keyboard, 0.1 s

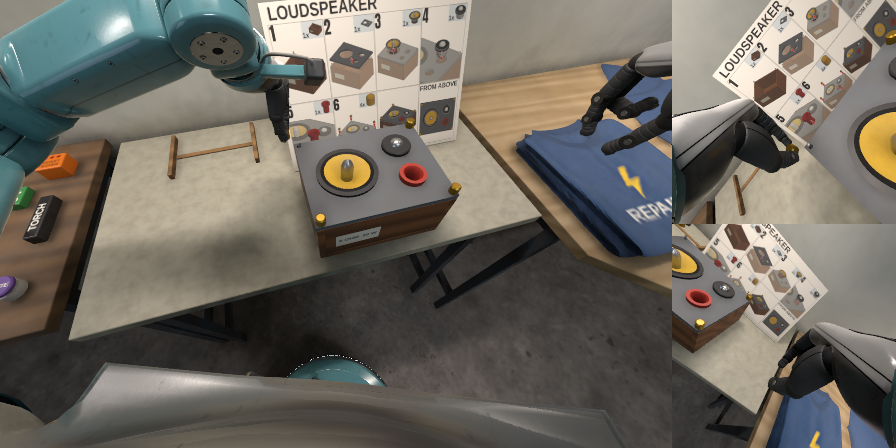R 348 209 260, 1 100 0, -27 0 96, 10, tips 15 29 124, 15 65 125, 6 44 75. L -91 273 355, 0 100 -1, 1 -1 -100, 4, tips 15 -33 124, 16 -59 126, 7 -44 64. Base. Camera 426, 0 86 51, 100 0 0

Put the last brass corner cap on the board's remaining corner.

R> x1 L> d5 f2 x4
